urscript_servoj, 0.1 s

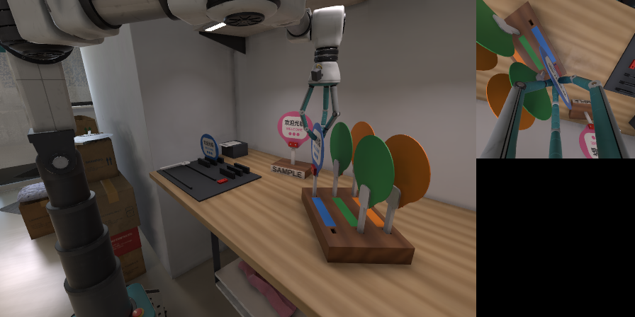R joints 93 61 -92 87 91 -91 -49, 602 -455 1060, 0 0 -100, 25 97 0, 3, tips 0 -4 200, 11 6 199, -7 4 200. Torso joints 452. Base. Camera 5 -786 1209, 61 73 -31, 76 -65 -4
servoj([1.6281, 1.0591, -1.6087, 1.5267, 1.5951, -1.5807, -0.8513])
rq_move(250)
set_thumb([0.000, -0.004, 0.200])
set_index([0.011, 0.006, 0.199])
set_middle([-0.007, 0.004, 0.200])
set_torso([0.452])
set_base([0.000, 0.000, 0.0000])

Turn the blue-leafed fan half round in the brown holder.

rq_move(255)
set_thumb([0.000, 0.009, 0.195])
set_index([-0.003, -0.002, 0.193])
set_middle([0.008, -0.005, 0.193])
